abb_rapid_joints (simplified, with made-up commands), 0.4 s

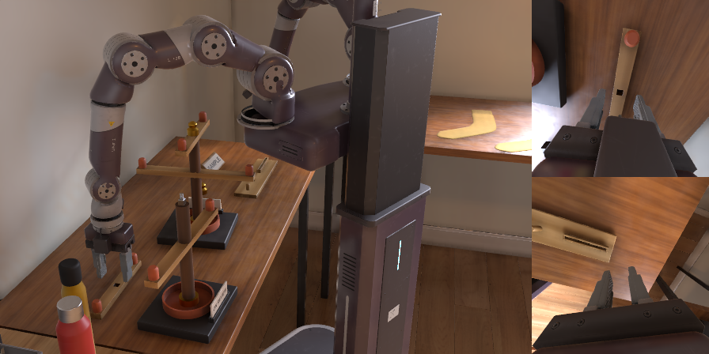R joints 6 36 52 70 0 22 116, 448 -231 103, 0 0 -100, 85 -52 1, 30. L joints 70 58 26 86 2 10 50, 190 545 49, 0 0 -100, 85 53 0, 52. Torso joints 783. Base. Camera -903 1137 856, 64 -63 -43, -70 -71 -1
T_ROB_R: MoveAbsJ [6.2,36.5,51.7,69.7,-0.5,21.8,115.7], v10, fine, tool0;
T_ROB_R: g_MoveTo 29.7;
T_ROB_L: MoveAbsJ [70.2,58.0,25.9,85.9,1.5,10.2,50.2], v10, fine, tool0;
T_ROB_L: g_MoveTo 52.0;
Set_torso [783.2];
Set_base [0.0,0.0,0.0];

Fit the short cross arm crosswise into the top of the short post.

T_ROB_R: MoveAbsJ [6.2,36.5,51.6,69.7,-0.5,21.9,115.8], v10, fine, tool0;
T_ROB_L: MoveAbsJ [70.3,59.2,26.0,84.9,1.9,9.9,49.8], v20, fine, tool0;
Set_base [0.1,0.1,0.0];
